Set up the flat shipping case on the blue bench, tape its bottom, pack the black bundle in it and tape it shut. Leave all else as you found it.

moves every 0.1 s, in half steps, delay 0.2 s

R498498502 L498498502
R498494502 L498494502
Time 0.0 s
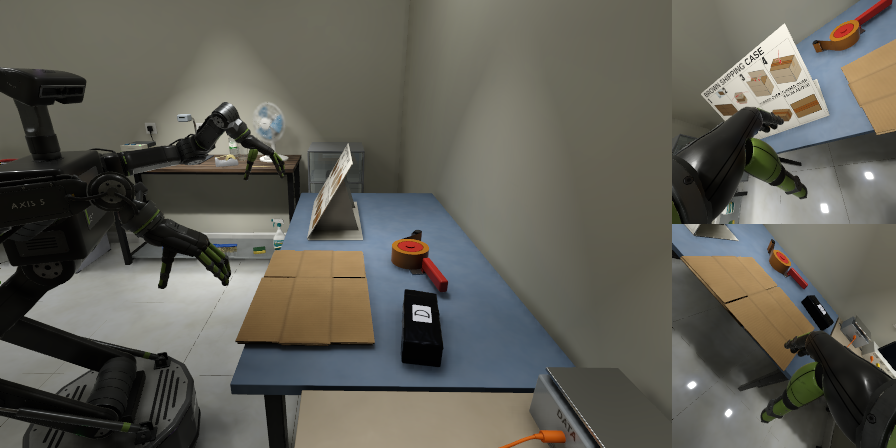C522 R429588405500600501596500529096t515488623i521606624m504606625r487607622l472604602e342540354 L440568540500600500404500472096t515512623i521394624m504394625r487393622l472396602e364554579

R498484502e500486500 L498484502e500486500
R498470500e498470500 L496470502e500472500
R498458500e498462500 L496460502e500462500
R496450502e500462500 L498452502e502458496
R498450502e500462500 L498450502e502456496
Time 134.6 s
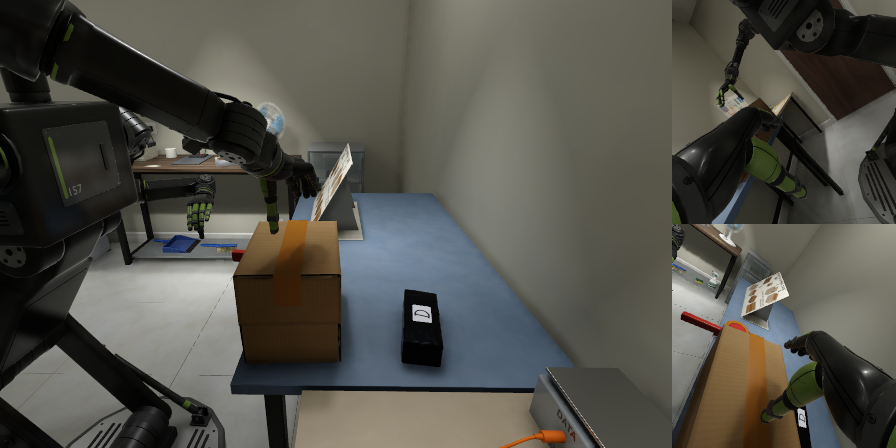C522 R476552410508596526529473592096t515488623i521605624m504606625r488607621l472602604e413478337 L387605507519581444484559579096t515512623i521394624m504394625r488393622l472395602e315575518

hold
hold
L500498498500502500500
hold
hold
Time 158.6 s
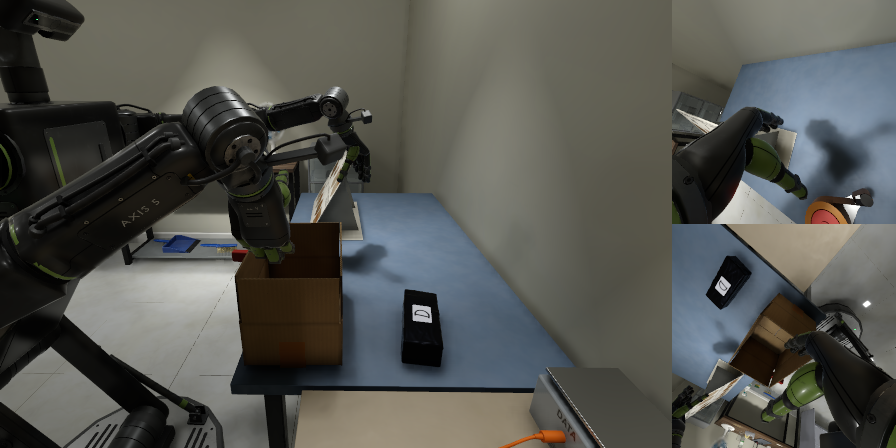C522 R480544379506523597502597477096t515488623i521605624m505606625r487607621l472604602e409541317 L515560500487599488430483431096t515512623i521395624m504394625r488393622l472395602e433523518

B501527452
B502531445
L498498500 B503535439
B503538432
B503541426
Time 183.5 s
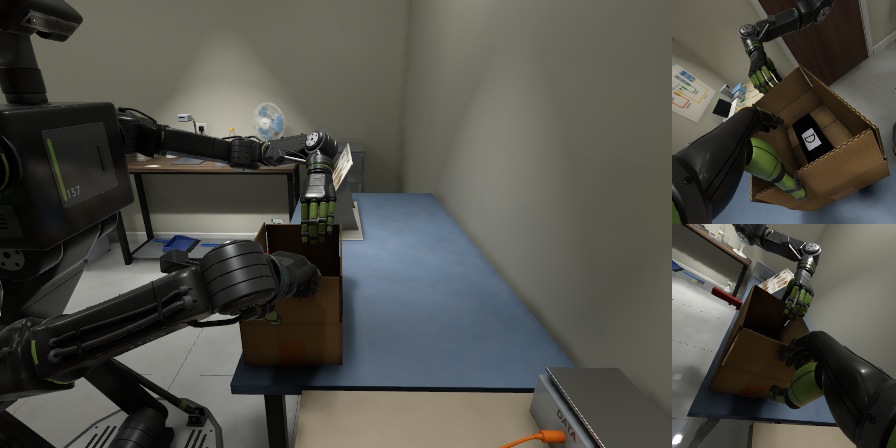C522 R479581376500593537527464589039t515519624i521574625m504572625r487575621l472576609e405565321 L487575430500597477501523597096t514514622i521395624m504394625r488393622l472395602e431546509

R501530557514498498500m500503501 L497514457476500500500t502494503
R505534556514498500500i501505501m500501500 L497526459482500501500t501491504
R515524559514500500500i501507501 L496536465492500501500t502490504
R521512556514500500500i501507501 L497540471502500500500t502489504
R516510539510500500500 L496544473516500501500t502489504
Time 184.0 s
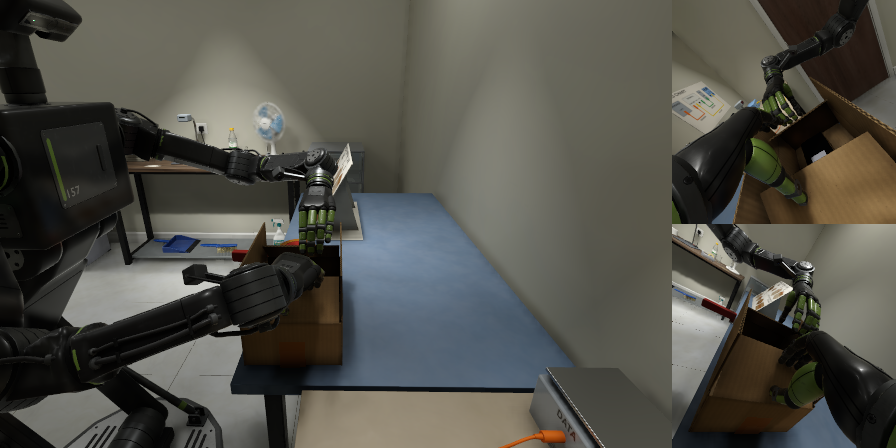C522 R480587391500587550527452584042t516517625i521573625m504574625r487575621l472576609e406572329 L487580419500592461501539592096t514518621i521395624m504394625r488393622l472395602e431554503

R507514517508500499500t498505500i500499500 L498548477528500501500t502488504
R501504508509500497500t497503500 L496552475535500500500e518478462
R499500508i500503501m501508502 L494554475535500500500t501491502i500496499m500493499e519478459
R498494510504498499500t496498500i500509501m501513503 L495556481535500500500m500490498
R498480512t495495500i501517502m501516503 L494560485535500500500m500487497
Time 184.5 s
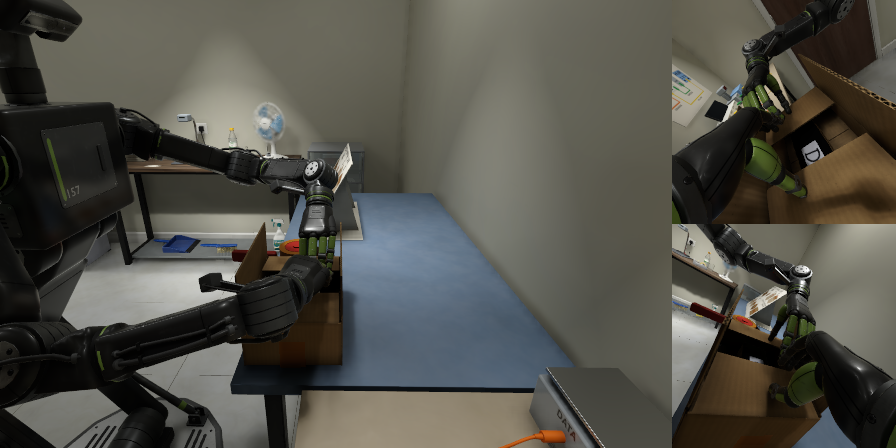C522 R483590393501584554529448580023t518524624i520561623m504564623r487575621l472576609e406574333 L487590415500598483500517598096t516510624i523390623m504402627r488393622l472395602e434550496

R498452510498504502500t494492501i501525504m500518504 L494554489529500499500t500496501i496510504m500485497r500500499
R499422508489514506500t494489501i502532505m500520504 L491548490522500500500t499498500i494517507m501484496
R499504504505496497500t496487501i502537505m500521503 L496498501500500500500t498495501i493528511m502491497r500504500l500503502
R497560493505490497500t501497500i501504500m500509501 Lt499496501i499509503m502498498
R491542503t503501500i500491500m499504502 Lt499499501i500500501m502497498
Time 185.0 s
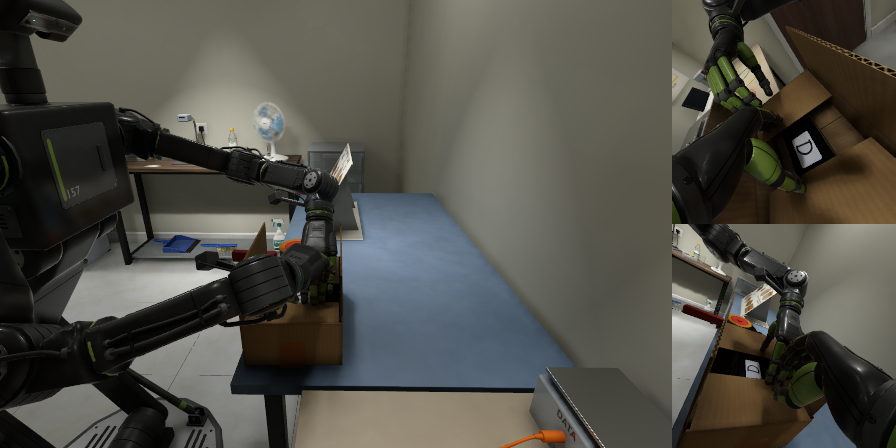C522 R483586392502585553532450580048t512518624i521585626m505577624r487575621l472577609e407573331 L488596415499600492500508600094t516505625i521398625m503394626r488395621l472396602e435550492

Rt502498501i499489500m500504502 Lt499501500i500496499m501494497
Rt502497501i499494500 Lt499502500m501493498
Ri500497500m500505502
R495506505t502495502 L495496493502502498500t499507498i500493498m501487498r500496500l500497498
R495498491t502494502 L492500489506504499500t499508497m501486497
